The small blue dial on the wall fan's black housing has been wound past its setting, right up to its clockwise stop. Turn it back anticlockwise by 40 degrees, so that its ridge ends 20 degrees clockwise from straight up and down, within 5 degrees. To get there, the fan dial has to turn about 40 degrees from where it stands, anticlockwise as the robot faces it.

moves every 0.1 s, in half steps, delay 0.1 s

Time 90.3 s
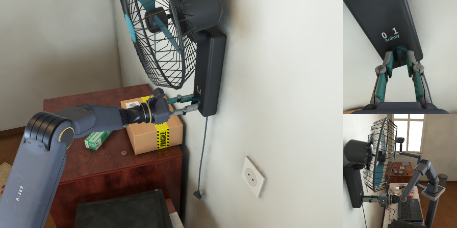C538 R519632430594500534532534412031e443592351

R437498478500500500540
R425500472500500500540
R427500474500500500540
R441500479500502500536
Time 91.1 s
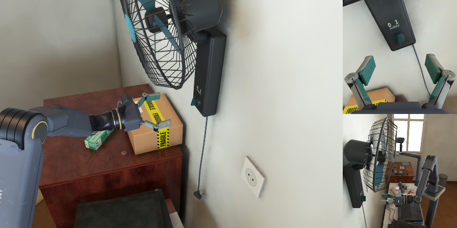C538 R498632423594500534532534412096e435586345

hold
hold
hold
hold
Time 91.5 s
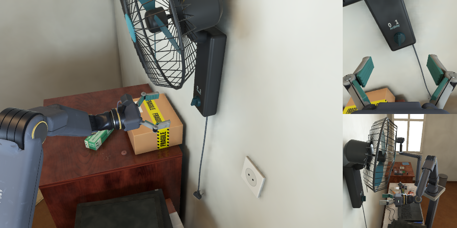C538 R498632423594500534532534412096e435586345

hold
hold
hold
hold
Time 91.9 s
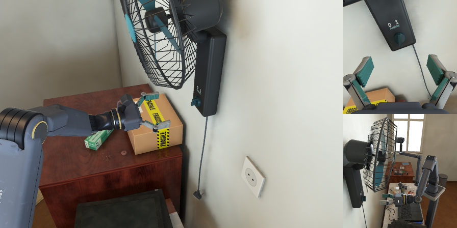C538 R498632423594500534532534412096e435586345

done
